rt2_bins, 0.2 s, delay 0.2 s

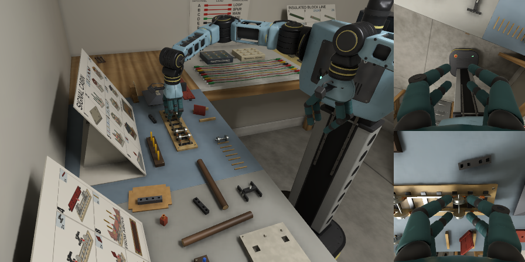R 460 -433 37, -1 0 -100, -33 -95 1, 25, tips 19 -20 131, 19 21 130, -19 21 131, -19 -21 131. L 317 68 211, -1 0 -100, 0 -100 0, 30, tips 19 23 131, 19 -23 131, -19 -23 131, -19 23 131. Base. Camera 964 313 588, -53 -62 -58, -78 62 4

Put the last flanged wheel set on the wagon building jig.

0 120 152 141 128 128 128 196 128 128 128 128 126 128 128 127 128 128 128 128 128 128 128 128 128 128 186 128 128 128 128 128 128 128 128 128 128 128 128 128 128 128
